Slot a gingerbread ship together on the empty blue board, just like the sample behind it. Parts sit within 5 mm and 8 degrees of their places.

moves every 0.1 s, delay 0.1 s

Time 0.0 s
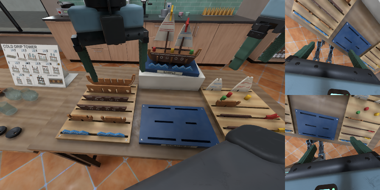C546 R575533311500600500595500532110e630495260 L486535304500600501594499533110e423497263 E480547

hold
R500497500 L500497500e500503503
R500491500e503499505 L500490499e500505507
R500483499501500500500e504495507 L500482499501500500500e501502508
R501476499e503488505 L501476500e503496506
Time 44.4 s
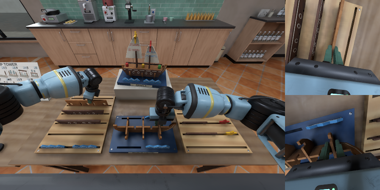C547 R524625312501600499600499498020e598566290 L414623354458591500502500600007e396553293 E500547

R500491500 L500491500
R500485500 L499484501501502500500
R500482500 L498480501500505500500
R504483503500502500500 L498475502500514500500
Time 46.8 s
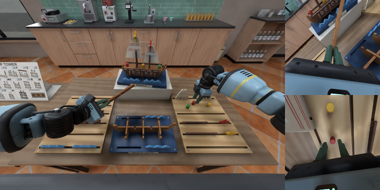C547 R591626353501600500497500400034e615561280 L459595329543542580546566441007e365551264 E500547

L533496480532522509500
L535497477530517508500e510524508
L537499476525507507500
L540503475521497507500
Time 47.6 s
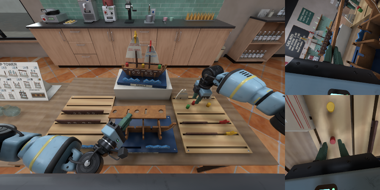C547 R591626353501600500497500400034e615561280 L489597309551502586512599491007e388580278 E500547

L511526485505495509500e526525497
L502524492503497506500e511515495
L499517497e504507496
L500511500
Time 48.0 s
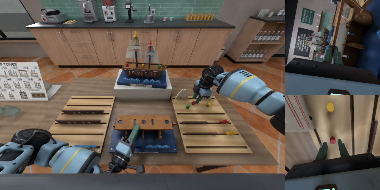C547 R591626353501600500497500400034e615561280 L495608303543500590499600500007e401592278 E500547

L500505501
hold
hold
hold
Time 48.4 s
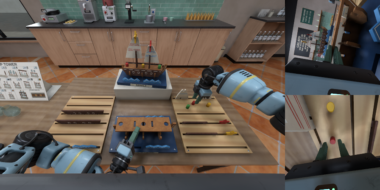C547 R591626353501600500497500400034e615561280 L495611302543500590499600500007e402593277 E500547

L500499500
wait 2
R500504500 L500502500
R500509499 L500504500
R500513499 L500507500501500500500
R501512500 L500510500
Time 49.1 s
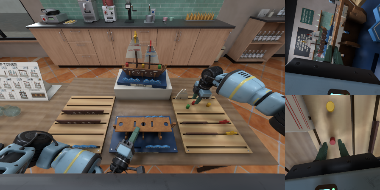C547 R591628353501600500498500400034e615562280 L495612302543500590499600500007e402594277 E500547

R500509500 L500511500
R500506500500500500466 L499509500
L499507500
L499506500
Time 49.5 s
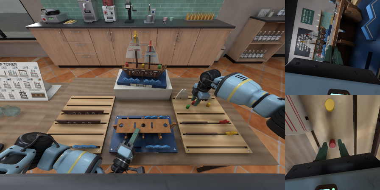C547 R591632353501600500498500400032e614564280 L495616303543500590499600501007e402595276 E500547

hold
hold
hold
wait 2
L500501500499500500512
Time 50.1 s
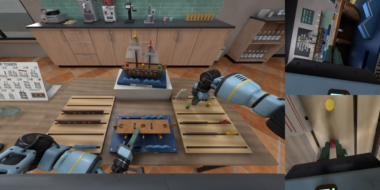C547 R591632353501600500498500400018e614564280 L494617303543499590499600501007e402596276 E500547

hold
L500500500500500500500
hold
L499500497
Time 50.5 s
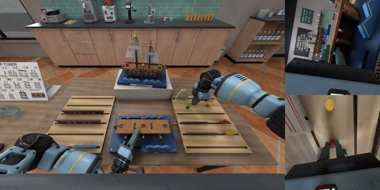C547 R591632353501600500498500400018e614564280 L494618303543500590499600501019e402596275 E500547

L496500492e499500499
L494500487
L493499484
R500497500 L493492484
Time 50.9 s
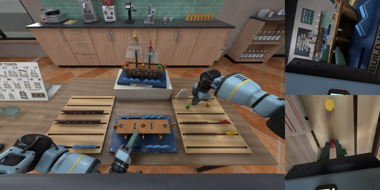C547 R591632353501600500498500400018e614564280 L493618299543500590499600501019e401596275 E500547

R500491500 L495480488
R493483497 L497470500e495489507
R481476492 L499464517e495481515
R467474486 L498466532500499501500e493475517
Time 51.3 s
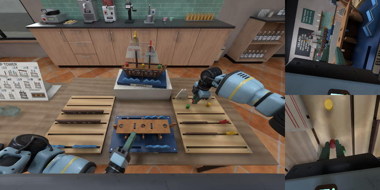C547 R589627352501600500497500400018e615563280 L491608296543500590499600501019e398594274 E500547

R454476481 L493474544499497505500e489470516
R446480477 L484483551497494508500e486467514
R442484476 L473490554494491510500e483467510
R441487475 L463496552491488510500e481469505
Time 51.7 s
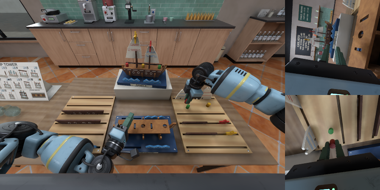C547 R568617345501600501497501400018e614560281 L486598316536506593490599497019e394582281 E500547

R442488475 L455500546487485509500e480471500
R442489475 L448504540482483508500e479470497
R442491475 L443508533477484506500e477470492
R442493475 L440512526472484503500e474476485
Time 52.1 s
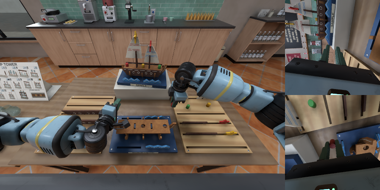C547 R543612335501600501497501400018e606560287 L466598335513530594481594473019e386569282 E500547

R443493476 L440514518468486501500e474487478
R445494477 L442515511466488499500e478496476
R447495478 L445517505465491497500e483500479
R447496478 L447517501464493496500e488501484
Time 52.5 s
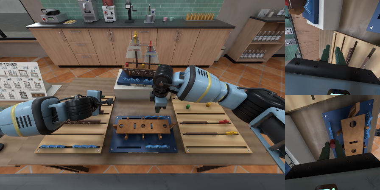C547 R519609325501600501497501400018e592561294 L441604343496570571489571430019e375563274 E500547

R445497477 L446520496462494496500e492496491
R443497476 L447521492462496496500
R444498477 L454521490467498496500
R448499478 L463521489474499496500
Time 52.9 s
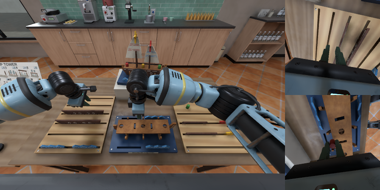C547 R494608315501600501497501400018e572562299 L418612341496597524498524403019e371561270 E500547

R457501481 L473520490482500498500
R467502485 L483519491488501499500
R477504490 L492515495494501500500
R485506494 L498511498
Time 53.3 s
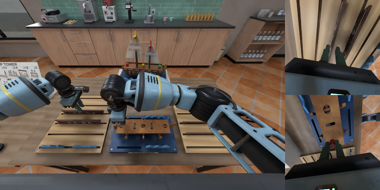C547 R477608308500600501497501400018e555562299 L408620338500600500498500400019e372562271 E500547

R493508497
R498508499
R500505500
R501502500
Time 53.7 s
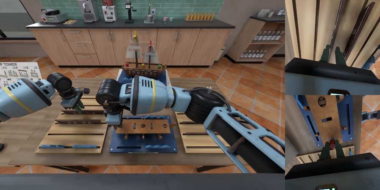C547 R474611307500600501497501400018e551563298 L408622337499600500497499400019e372563271 E500547

hold
hold
R500500500
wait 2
R500502501 L500503500
R499505501 L500505501
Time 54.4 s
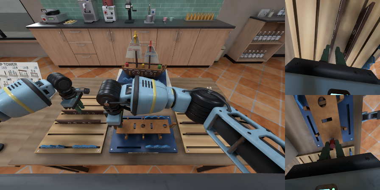C547 R474611307500600501497501400018e551563298 L408622337499600500498500400019e372563271 E500547

R499507500 L500507501
R500507500 L500507500
R500507500 L500506500
R500506500 L500504500
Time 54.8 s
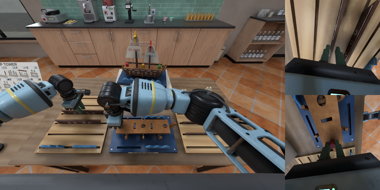C547 R474614307500600501497501400018e551565298 L408625338499600500498500400019e373564271 E500547

R500504500
hold
hold
L500500500500500500481
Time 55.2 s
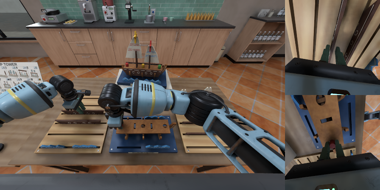C547 R474616307500600501497501400018e551565298 L408626338499600500497500400019e373564271 E500547

hold
hold
hold
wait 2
R500500500500499500516
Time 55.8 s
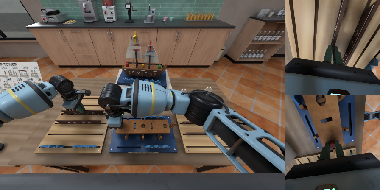C547 R474616307500600501497501400018e551565298 L408626338499600500497500400008e373564271 E500547

hold
hold
hold
R500497500 L500497500
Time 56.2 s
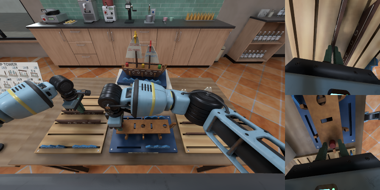C547 R474616307500600501498501400034e551565298 L408626338499600500497500400008e373564271 E500547

R500491501 L500491500
R500486501 L501486500
R501485500 L502485500
R508487502 L509485498
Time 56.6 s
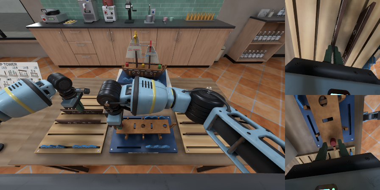C547 R474612308500600501498501400034e551564298 L408622338499600500497500400008e372563271 E500547

R519492506 L521485496
R533496510 L536485493
R546498515 L548484491e512498516
R555499518 L555483489
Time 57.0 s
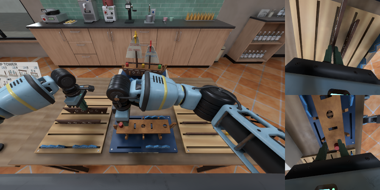C547 R485608311500600501498501400034e559562299 L419616335499600500498500400008e374562273 E500547

R559501519 L559484489
R561502519 L560485489
R562502520 L560486488
R562503520 L561486488
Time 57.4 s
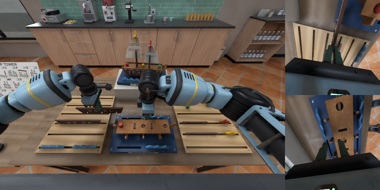C547 R510609318500600501498501400034e582562297 L444609330498600500497500400008e383563282 E500547

R562503520 L561486488e538499527
R561504520 L561487488e541496526
R561504520 L561488488e543488526
R561505519 L559490488e544486523
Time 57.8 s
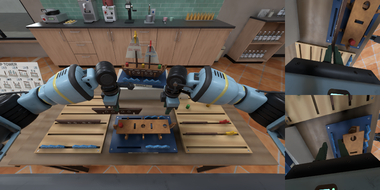C547 R537610326500600501498501400034e603560289 L470603324498600500497500400008e400563293 E500547

R562505520 L556490489e545491518
R562505520 L550492490e542496513
R561506520 L541495492
R561507519 L531499494
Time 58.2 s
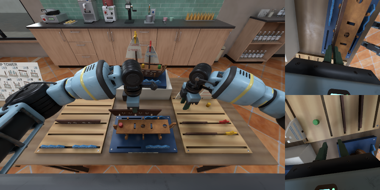C547 R564613334500600500498500400034e617559280 L493600320498600500497500400008e419559301 E500547

R560507519 L520503496
R560509520 L511506497
R560510520 L505508499
R557510519 L501507500
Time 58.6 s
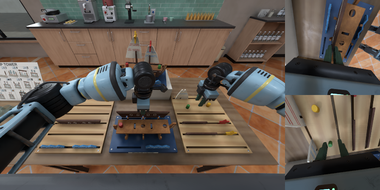C547 R591616342500600500498500400034e624558273 L501601318498600500497500400008e428559303 E500547

R551511516
R541513513
R530515510
R518515507
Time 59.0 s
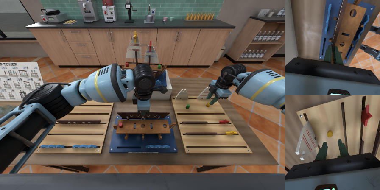C547 R611621348500600499498499400034e625558272 L501603318498600500497500400008e428560302 E500547

R508512503
R502508500
R499504500 L500500500
hold
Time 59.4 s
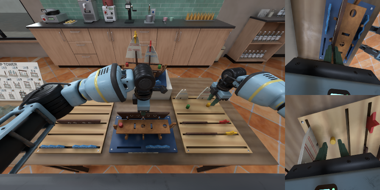C547 R615626349500600500498500400034e623560273 L501603318498600500497500400008e428560302 E500547

hold
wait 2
R500505500 L500502500
R500509500500501501500 L500505500499500500500
R500512499 L500507500
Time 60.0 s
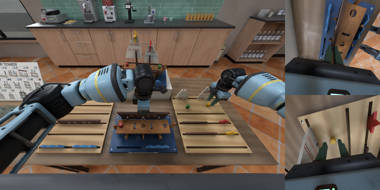C547 R615627349501600500498500400034e623561273 L501603318498600500497500400008e428560302 E500547

R500511500 L500508500
R500509500 L500510500
R500506500500500500465 L500512500
R500503500 L500512500
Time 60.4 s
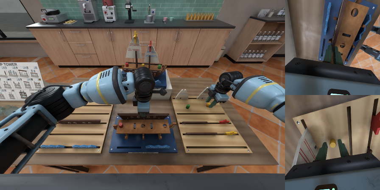C547 R615631349500600500498500400034e622563273 L501607318498600499497499400008e428562302 E500547

L500512500
L500512499
L500512499
L500511500
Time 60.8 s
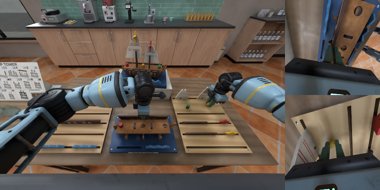C547 R615632349500600500498500400018e622563273 L501612318498600499497499400008e428565301 E500547

L500510500
hold
hold
hold
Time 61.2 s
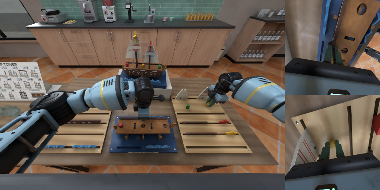C547 R615632349500600500498500400018e622563273 L501616318498600499497499400008e428567301 E500547

L500501500500500500512
hold
hold
hold
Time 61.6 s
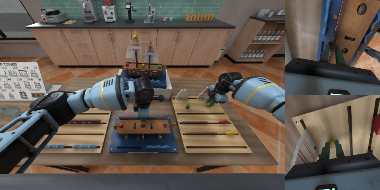C547 R615632349500600500498500400018e622563273 L501616318498600499497499400020e428567300 E500547

R500499500 L500499501
R500495500 L500494501
R498489499 L499490500
R488484495 L495488500
R477481491 L489490500
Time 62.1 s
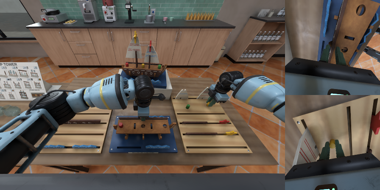C547 R614630348500600500497500400018e623562273 L501614318498600500497499400020e428566301 E500547

R464480486 L476492500
R454480482 L462494501e464494494
R447482479e502493500 L450497501e453494489
R445483478 L442498501
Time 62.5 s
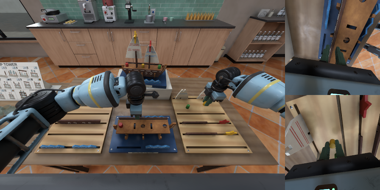C547 R600622343500600500498500400018e625560270 L491610318498600500497500400020e418564300 E500547

R445485477499500500500 L438500501
R445487478 L437501502
R444488478 L437502502
R444488478 L437503501
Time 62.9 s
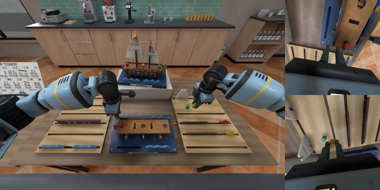C547 R576615335500600501497501400018e623558273 L465610319499600499497499400020e395563291 E500547

R444489478 L437504501e457491466
R445490478 L438505502e462489465
R445491478 L438507502
R444491478 L439508501
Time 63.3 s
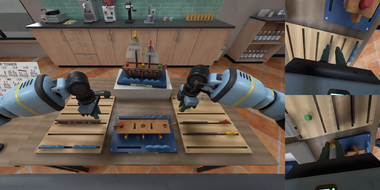C547 R552610326500600501497501400018e615559281 L438611320499600499497499400020e376559277 E500547

R444494477 L444511501
R444494477 L452512501501500501500
R445495478 L463515501
R447497479 L475516501
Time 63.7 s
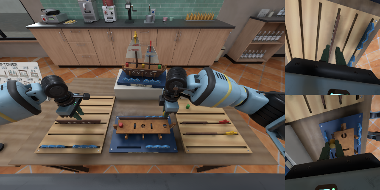C547 R528607317500600501497501400018e600561291 L415616321499600499497499400020e366557263 E500547

R454500482 L487515500
R461503485 L496511500
R472508489 L500506500
R482512492
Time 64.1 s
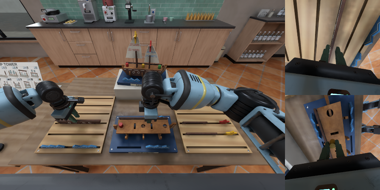C547 R507607309500600501497501400018e583563297 L408622321499600499497499400020e364558260 E500547

R492512496
R498509499
R500505500
hold
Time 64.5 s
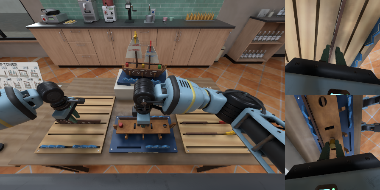C547 R502611307500600501497501400018e579565297 L408623321498600499497499400020e364558260 E500547

hold
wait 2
R500502500 L500503500
R500505500 L501505500
R500507500 L501507500
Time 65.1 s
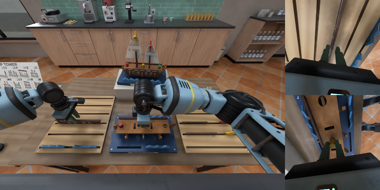C547 R502612307500600501497501400018e578566297 L408623321498600499497499400020e364558260 E500547

R500507500 L500507500
R500507500 L500506500
R500507500 L500504500
hold
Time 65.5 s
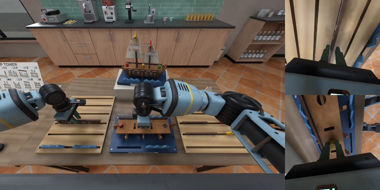C547 R502615307500600501497501400018e579567297 L408626321498600499497499400020e364559260 E500547

hold
L500500500500500499480
hold
hold
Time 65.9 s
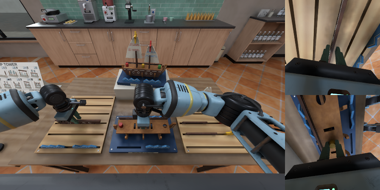C547 R502616307500600501497501400018e579568296 L408626321499600499497499400013e364560260 E500547

hold
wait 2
R500500500500500500516
hold
hold
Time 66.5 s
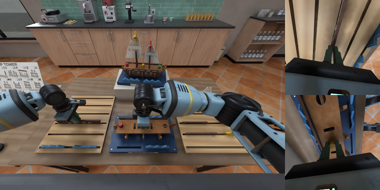C547 R502616307500600501497501400024e579568296 L408626321499600499497499400008e364560260 E500547

hold
R500497500 L500497500
R500492500 L500491500
R500487500 L501480500
